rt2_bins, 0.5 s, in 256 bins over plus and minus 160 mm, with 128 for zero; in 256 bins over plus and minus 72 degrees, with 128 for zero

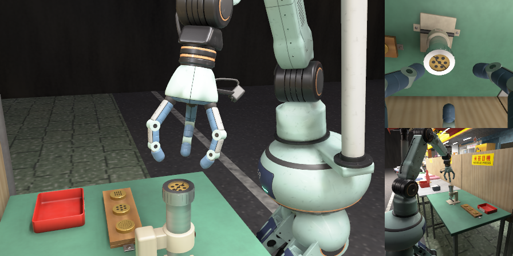R 337 426 277, 15 18 -97, 14 97 20, 71, tips 0 -44 146, 38 22 147, -38 22 147. Base. Camera 370 971 498, -8 -95 -30, -100 8 1

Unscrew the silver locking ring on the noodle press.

0 134 123 86 111 143 112 127 128 128 128 128 128 128 128 128 128 128 128 128
